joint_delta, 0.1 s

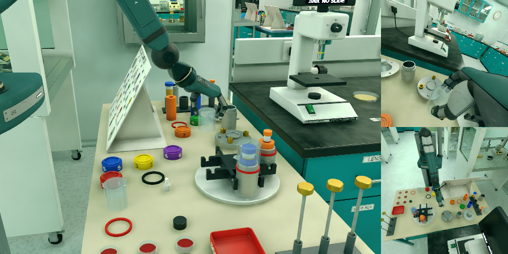R joints -20 39 111 -12 31, 604 235 127, 3 34 -94, 100 -7 1, 46, tips 15 15 124, 21 76 125, 4 77 125. Torso joints 643. Base. Camera 554 -738 485, 0 92 -39, 100 0 0

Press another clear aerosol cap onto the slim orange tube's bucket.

R543486469545498485t501527494i499483496m501488497 B500500500
